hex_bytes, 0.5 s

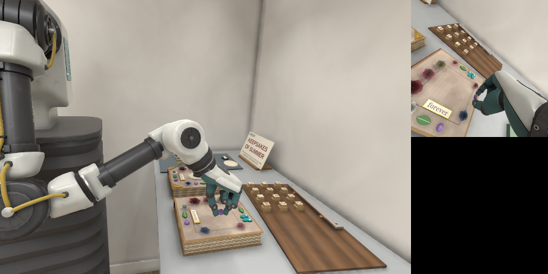R 56 303 489, 0 100 1, 97 0 24, 3, tips 16 34 125, 16 59 126, 7 44 65, -10 42 58, -21 41 52. Base. Camera 398, 1 23 97, 100 -5 0

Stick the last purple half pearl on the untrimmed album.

7EA8188497F4B9F7E8FFF800800800800800800800800800800800800800800800800800800
